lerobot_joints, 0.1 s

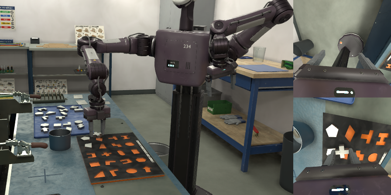R joints 89 50 -104 94 -76 -1 80, 492 -267 63, 0 0 -100, -80 60 0, 43. L joints 166 46 -142 141 -73 51 -154, 267 235 281, -25 8 -96, 64 -73 -23, 110. Torso joints 679. Base. Camera 1763 435 621, -91 -34 -26, -36 93 4
{"right_j1.pos": 89.2, "right_j2.pos": 50.2, "right_j3.pos": -104.0, "right_j4.pos": 93.6, "right_j5.pos": -75.6, "right_j6.pos": -1.5, "right_j7.pos": 80.1, "right_grip.pos": 40, "left_j1.pos": 165.7, "left_j2.pos": 46.0, "left_j3.pos": -141.6, "left_j4.pos": 140.8, "left_j5.pos": -72.8, "left_j6.pos": 50.8, "left_j7.pos": -154.0, "left_grip.pos": 100, "t1.pos": 678.9, "forward.pos": 0.0, "left.pos": 0.0, "turn_left.pos": 0.0}

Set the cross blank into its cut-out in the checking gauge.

{"right_j1.pos": 90.6, "right_j2.pos": 39.7, "right_j3.pos": -108.7, "right_j4.pos": 84.5, "right_j5.pos": -71.3, "right_j6.pos": 2.0, "right_j7.pos": 83.8, "right_grip.pos": 30, "left_j1.pos": 163.7, "left_j2.pos": 46.3, "left_j3.pos": -142.2, "left_j4.pos": 141.5, "left_j5.pos": -71.5, "left_j6.pos": 48.2, "left_j7.pos": -152.8, "left_grip.pos": 100, "t1.pos": 691.7, "forward.pos": 0.1, "left.pos": 0.1, "turn_left.pos": 0.0}
